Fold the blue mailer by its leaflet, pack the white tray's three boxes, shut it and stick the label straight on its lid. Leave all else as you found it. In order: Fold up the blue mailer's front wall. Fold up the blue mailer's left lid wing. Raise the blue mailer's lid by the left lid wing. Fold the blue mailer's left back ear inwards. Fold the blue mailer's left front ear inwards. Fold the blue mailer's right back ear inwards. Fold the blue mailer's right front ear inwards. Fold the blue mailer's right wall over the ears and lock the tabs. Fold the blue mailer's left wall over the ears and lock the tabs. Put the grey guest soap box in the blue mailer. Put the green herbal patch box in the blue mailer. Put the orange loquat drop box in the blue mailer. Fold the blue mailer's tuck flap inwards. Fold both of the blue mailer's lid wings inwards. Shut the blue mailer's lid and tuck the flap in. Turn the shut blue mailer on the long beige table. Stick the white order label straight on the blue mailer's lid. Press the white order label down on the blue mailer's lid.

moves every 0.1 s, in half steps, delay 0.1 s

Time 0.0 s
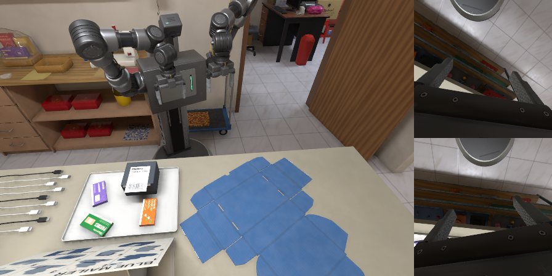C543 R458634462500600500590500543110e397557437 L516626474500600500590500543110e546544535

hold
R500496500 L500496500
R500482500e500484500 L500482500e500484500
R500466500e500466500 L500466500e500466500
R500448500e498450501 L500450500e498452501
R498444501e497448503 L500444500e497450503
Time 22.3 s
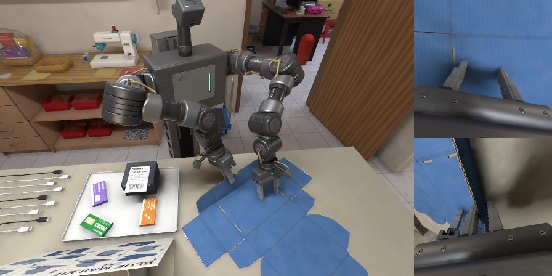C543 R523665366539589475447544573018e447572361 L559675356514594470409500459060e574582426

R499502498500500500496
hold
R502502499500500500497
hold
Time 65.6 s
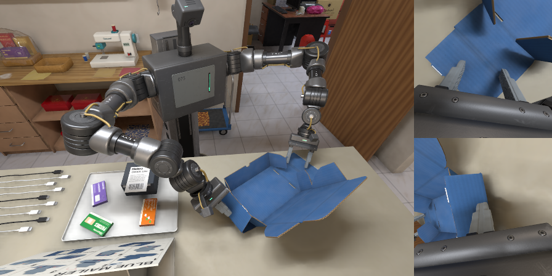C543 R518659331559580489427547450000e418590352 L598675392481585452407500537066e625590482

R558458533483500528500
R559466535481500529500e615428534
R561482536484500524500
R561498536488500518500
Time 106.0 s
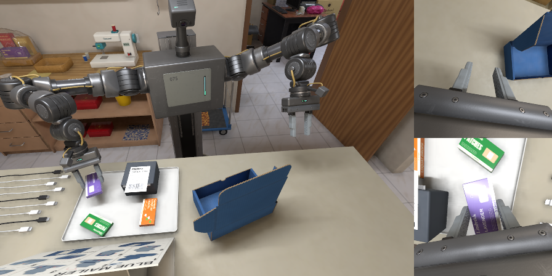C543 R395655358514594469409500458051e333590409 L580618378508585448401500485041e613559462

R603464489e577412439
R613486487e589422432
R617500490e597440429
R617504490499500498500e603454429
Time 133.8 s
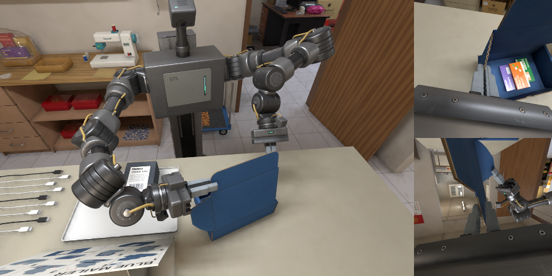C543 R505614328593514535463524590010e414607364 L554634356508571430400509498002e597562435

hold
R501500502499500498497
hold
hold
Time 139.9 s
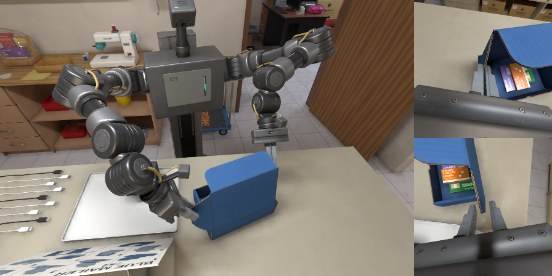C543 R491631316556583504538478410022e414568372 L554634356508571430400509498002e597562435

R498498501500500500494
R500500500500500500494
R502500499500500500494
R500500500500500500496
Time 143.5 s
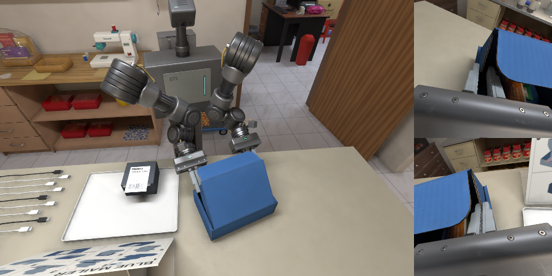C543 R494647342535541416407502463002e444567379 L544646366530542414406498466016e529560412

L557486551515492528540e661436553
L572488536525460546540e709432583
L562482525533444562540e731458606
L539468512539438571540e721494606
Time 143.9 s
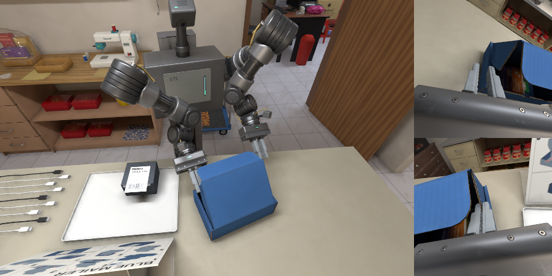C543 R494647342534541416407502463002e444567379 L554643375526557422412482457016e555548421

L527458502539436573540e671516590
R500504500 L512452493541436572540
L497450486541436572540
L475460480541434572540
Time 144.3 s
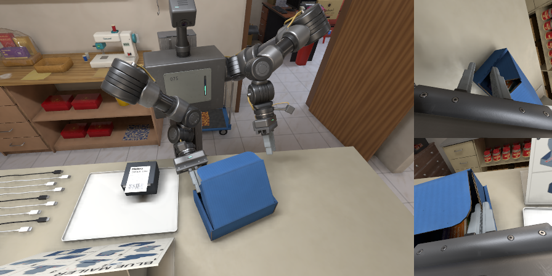C543 R494647342534541416407502463002e443567379 L558635375519585451453464420038e588548439

L457472474539434571540
L440490472539434571540
L431502473538436569536
L425512474536442563500
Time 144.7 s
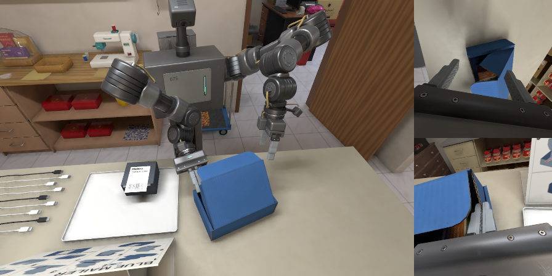C543 R494647342534541416407502463002e444567379 L550630371490597477508478403095e592552438

L419516470529452553500e504558455
L407520459518470534500e475542448
L403524455e449526443
L429528468
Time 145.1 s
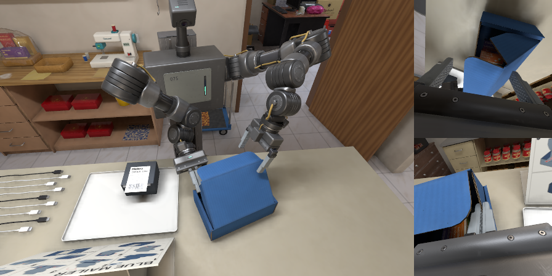C543 R494647342534541416407502464002e444567379 L534633364465593487539502408110e591562429

L468528485
L497520497
hold
hold
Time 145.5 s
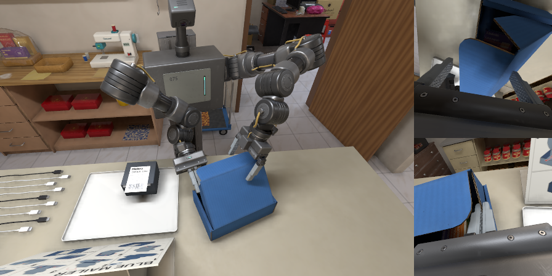C543 R494647342534542416407503463002e444567379 L527637360465593486539501408110e586565423

hold
hold
R502500499501500502514
hold
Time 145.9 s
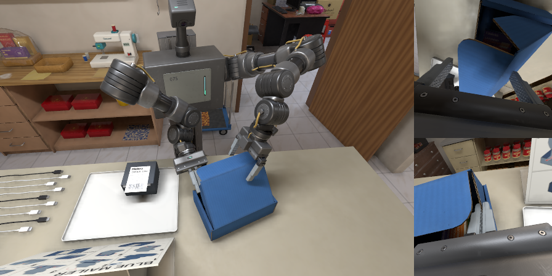C543 R494647342534542416407503463002e443567379 L527637360465593486539500408110e586565423

hold
hold
R493494509503490501500
R483484528507472502500
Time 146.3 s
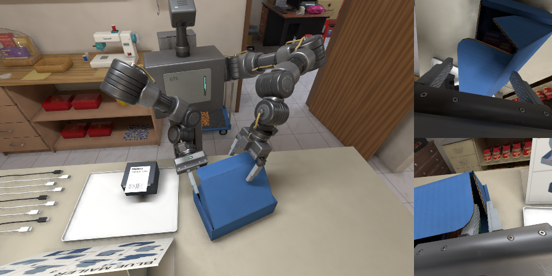C543 R495647342534542416407502463016e443567379 L527637360465593486539501408110e586565423

R475480540514464503484
R472500537529480503500
R476526527544502508500
R482544520554516511500
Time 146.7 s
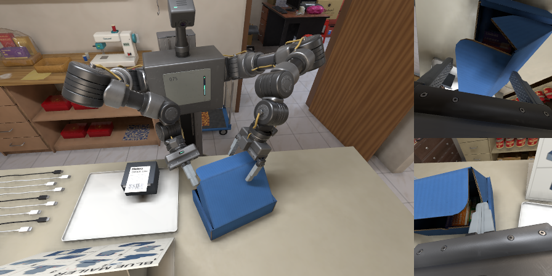C543 R490646348545553428414506450000e420566374 L526637360465593487539501408110e586566423

R489544511550518512500e483496500
R499538492533510506500e494510496
R508532477514504503500e503522490 L499500496503500501482
R509528479 L502496484
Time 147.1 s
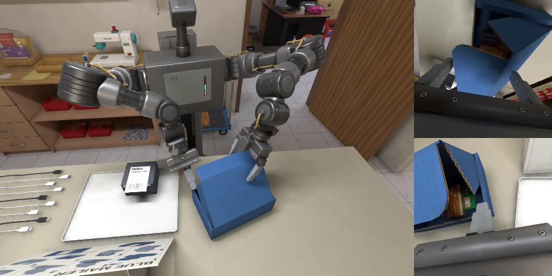C543 R489654349535574442409512461000e417565374 L527637361465593487539501408110e586565423

R508520488 L505498479500498500481
R503512497 L502520493
L496542506503500501490
L495550504500500500500
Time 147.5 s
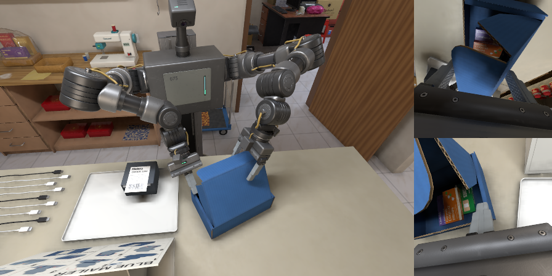C543 R490656347535574442409512461000e417569372 L528636358466592482540497408093e585565423

R503510497 L497552503499500496490
L500552496496500495490
L502550493493500494490
L501544491491500493490
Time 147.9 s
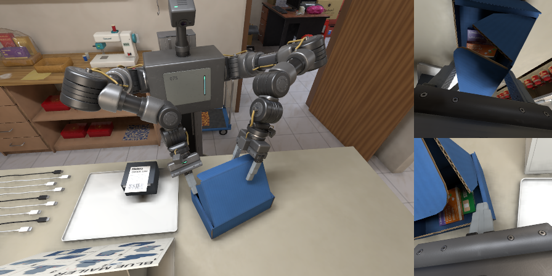C543 R490656347535573442409512461000e417569372 L529639357472590468540480410086e589567425

L502540493490502491490e497508493
L501534491488500492490e498506494
R499506496 L500530489489500494490
R495498498 L499524492497500497490
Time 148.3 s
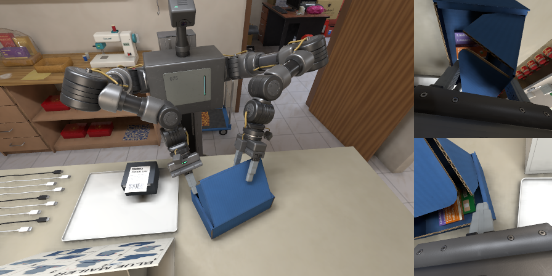C543 R490656347535574442409512461000e417569372 L529642355479585452537461416074e590567425

R485490500 L499524496507500502490
R457480495 L497528499
R438474490 L495536504517500504500
R443474486 L495542504514500503500
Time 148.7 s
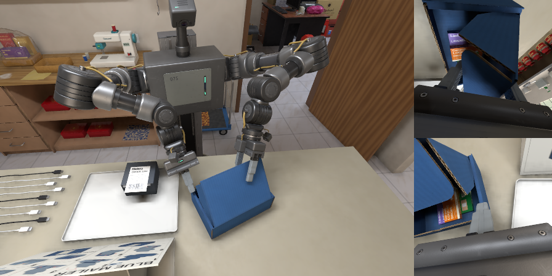C543 R485653347535574442409512461000e413568373 L530643354481583447536456418068e590567425

R459478484 L494548507512500502497
R471478481 L495552504510502503508
R471478481 L497550503509502501510
R471478486e460486514 L498540501504502500500
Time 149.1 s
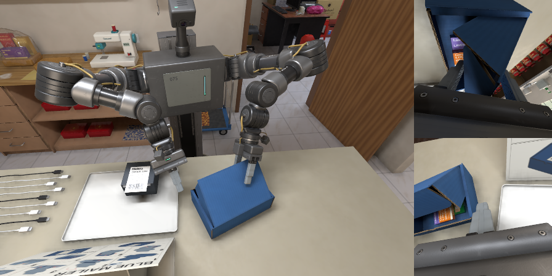C543 R477649344535574442409512461000e401566374 L529649355481583448536456418077e590570424

R470476488e463486515 L498530505507500502500
R470476488 L494526517529500512500
R475480486 L491522525549500520500
R485488489 L492522523551500521500e494510491
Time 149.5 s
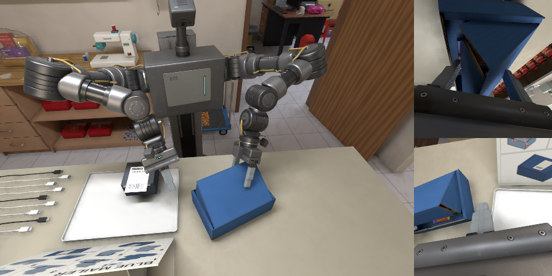C543 R471644342535574442409512461000e393563377 L528652357479586453537462415081e590572423

L493520516543500517500
L495518510534500515500
L497520508530500512500
L498524505525500509500
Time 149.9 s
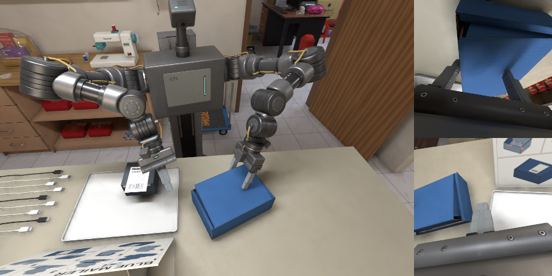C543 R469642341535574442409512461000e390563378 L527654360470592475540488409080e590574421

L500524504520500507500
L501522502513500506500
L501522502
L501520502
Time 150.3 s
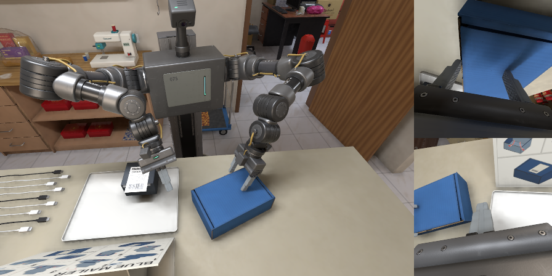C543 R469643341535574442409512461000e391563378 L527657360466592483540497408080e589577420

L501522502
hold
R501502497 L500514500
L502492499
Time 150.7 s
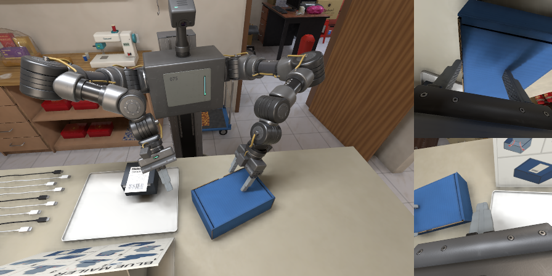C543 R469643341535574442409512461000e391563378 L527657360465592484540500408079e589577419

L503468497
L503440497
L500432500
L499452503e491466510
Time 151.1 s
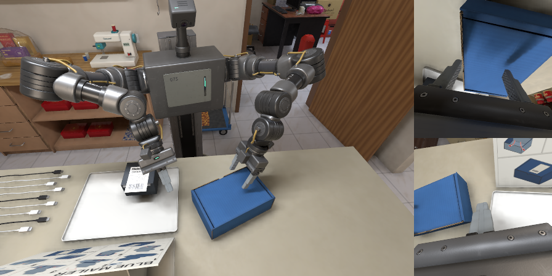C543 R470643341535574443409512461000e391563378 L527650360465593485540500408079e588575420

hold
hold
hold
hold
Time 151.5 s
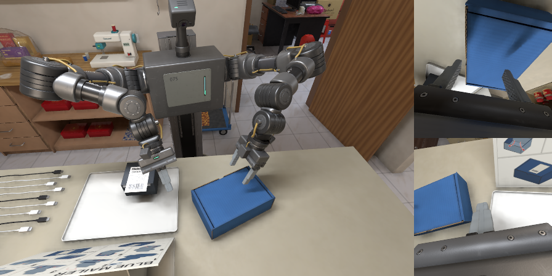C543 R470643341535574443409512461000e391563378 L527646360465593485540500408079e587570421

hold
R509518522500492504500 L526504474500498500460
R518538540498484507500 L554508446501496502460
R526552554500480511500 L575512428499496503460
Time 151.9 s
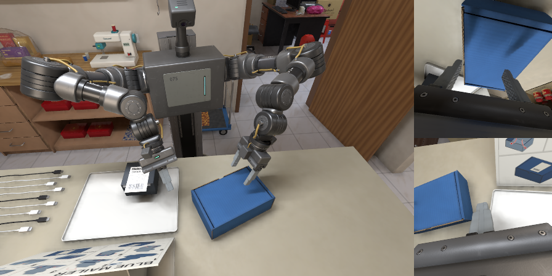C543 R470645344535575443410511458000e391563377 L530646357466593485540500409071e587570421

R528550554500480511500 L575514428499496503460
R529550553500480511500 L573512428499496503460
R534548549499480509500e555516482 L570512432499494503465
R543550537500480511500e562520482 L565526436
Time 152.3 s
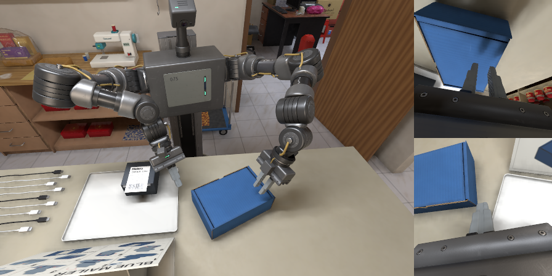C543 R476654354537577448416504446000e399566374 L544649343464592484543501410013e585575418

R553548526500480511500e566524482 L559544442496496501500
R561544513e567528484 L538572466
R561538502501492502500e561530487 L517582489
R545524482500492500500 L505562517500494500500
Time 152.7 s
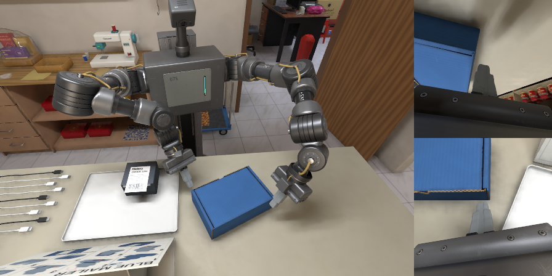C543 R486663358538579452422500438000e412571371 L554659334463591482545500410000e581582412

R522510463500486500500 L504526537498490501500
R507500446500478500500 L509502550497484503500
R504498434502470499500 L515496559497480503500
R510500427499464498500 L516498562498474505500e578496562
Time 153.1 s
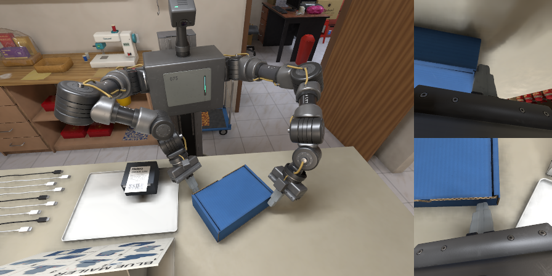C543 R491665351543579456429500430000e411577369 L555664341464591478551500414000e590586417

R517500422499462498500 L514500563498474505500
R524500426499462498500 L504502565498474505500
R529496426499462498500 L497500563497474503500
R537498431499462498500e525520492 L490500562497474503500
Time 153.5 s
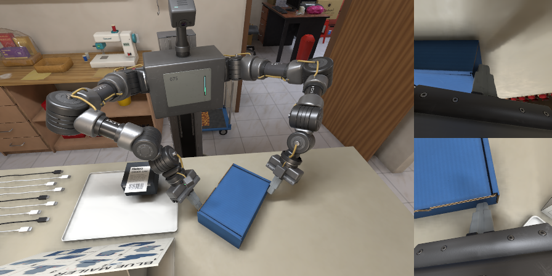C543 R494666336552579469448500414000e402584367 L557664353466589470566500425000e604586429

R543498434499464498500e545512493 L484500558496476506500
R546500441500466500500e557516492 L479500551496478506500
R545500450500470500500 L478500543497480503500
R539500463500476500500 L480500531499484503500
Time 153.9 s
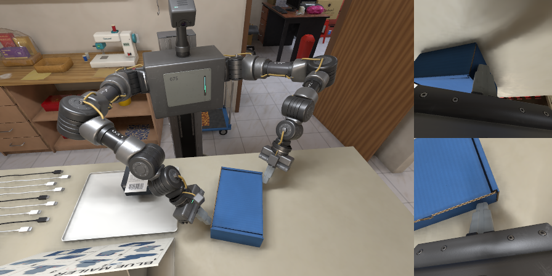C543 R503665324559579482470501404000e409587366 L554664364469587462577500436000e612588437

R523496476500482500500 L485496521499488503500
R482476498 L506480510498496501500
R442454521 L526462500500502500500
R410442538511498496500 L528450485500506500500
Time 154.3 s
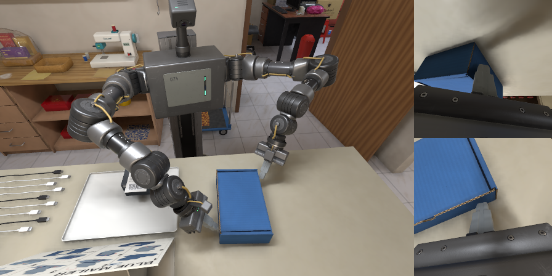C543 R504663321560579489481501402000e416589365 L553662367471586459581500441000e614588440

R400448546528496493540 L511450468500508500540e487470494
R397456543540494493500 L496454452500508500540
R398462542545494493500 L488460442502508499540
R397460543546492491500 L484462444502508499500
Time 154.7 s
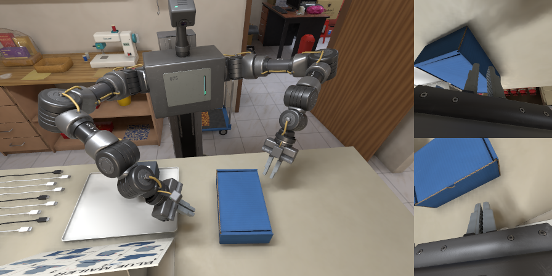C543 R485653329563578504483518403011e396583368 L555653361468586461578500438024e612582440

R397458545548492490500 L483460446500508500500
R395460544548492490500 L483460446498506501500
R394466542548492492500 L484462448497506499500
R391478534548492492500 L490476463
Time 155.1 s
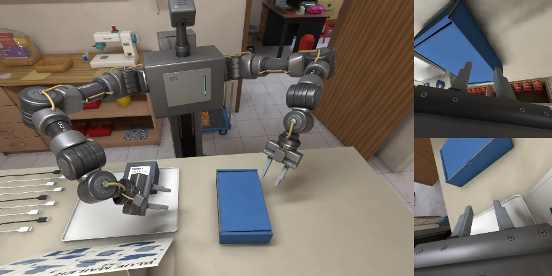C543 R466646337567568529490547412040e382583372 L552645351466587463575501434042e605579433

R387490530548492492500 L495488483
R387506523548492492500 L499498498500500500500
R389516518546490492500
R389524512548492492500
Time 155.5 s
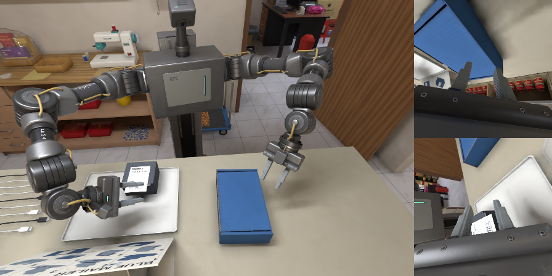C543 R444644342568552551497572430040e374586374 L551643347467587463574500433042e601577430

R395526507544492491500
R429520505530494495500
R469508504
R495500504504498500500
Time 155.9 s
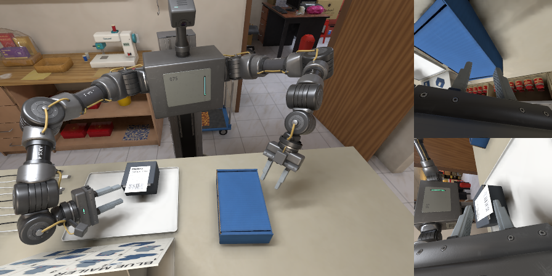C543 R427648342568535564504586449040e377592372 L551643347467587463574500433042e601577430

hold
hold
hold
R500502500
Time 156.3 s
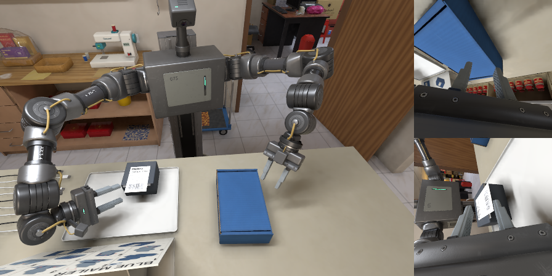C543 R427648343568535565503587450040e377592372 L551643347466587463574500433042e601577430

R502502499 L500500500
hold
hold
hold
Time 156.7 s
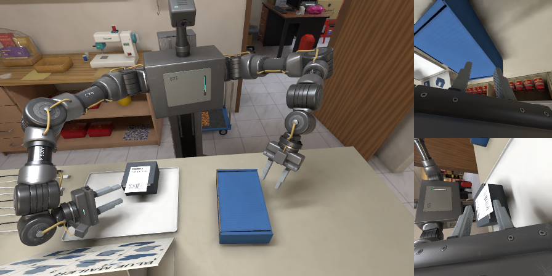C543 R427649343568535565503587450040e378592371 L551643347466587463574500433042e601577430

R521520522 L500500500
R542536541500502500500
R547538548
R535522535500502500460
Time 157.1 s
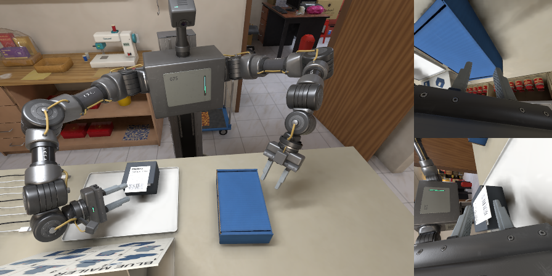C543 R432653348568534565503587451040e375594372 L551643347466587463574500433042e601577429

R518510519
hold
hold
R500500500
